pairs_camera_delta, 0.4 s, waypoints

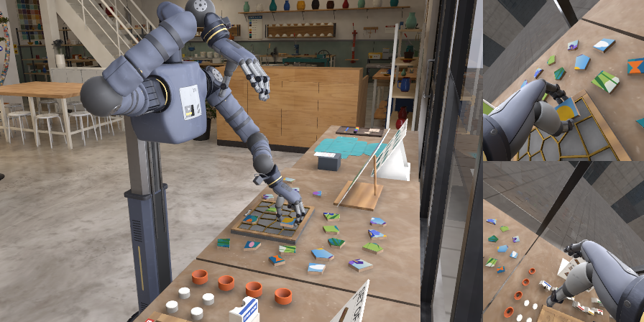R 4 -167 1014, 1 96 29, 91 11 -40, 96, tips 15 -12 123, 21 106 124, 4 106 125, -13 107 122, -28 104 102. L 169 212 1460, 1 95 30, -92 -11 39, 40, tips 15 -18 124, 24 -73 126, 6 -73 125, -10 -42 58, -22 -41 53. Camera 696, -1 -96 -29

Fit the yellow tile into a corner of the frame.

R: position x=+0 y=+0 z=+1 | L: position x=-7 y=+15 z=-9 rotation rx=-0.1 ry=-0.7 rz=-0.2 grip=-15 thumb thumb_x=+1 thumb_y=-8 thumb_z=-1 index index_x=-1 index_y=+3 index_z=-1 middle middle_x=+0 middle_y=+3 middle_z=-1 ring ring_x=+0 ring_y=+1 ring_z=+0 little little_x=+0 little_y=+0 little_z=+0
